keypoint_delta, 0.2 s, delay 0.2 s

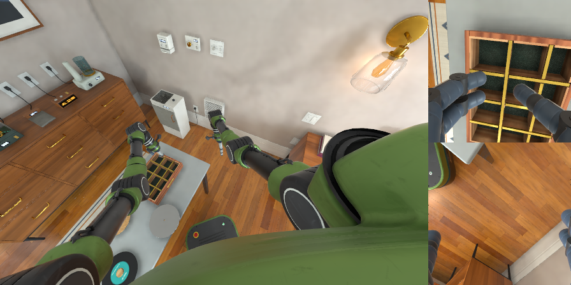R 29 865 534, 0 100 0, -32 0 95, 126, tips 0 -75 146, 12 74 147, -12 74 147. L -376 828 446, -14 99 7, 89 16 -43, 30, tips 0 24 146, 12 -23 147, -12 -23 146. Base. Camera 1009, 0 84 54, 100 0 0

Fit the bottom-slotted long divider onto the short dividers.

R500500500 L501499502500500500500500500t500500500i500501500m500501500 B500500500
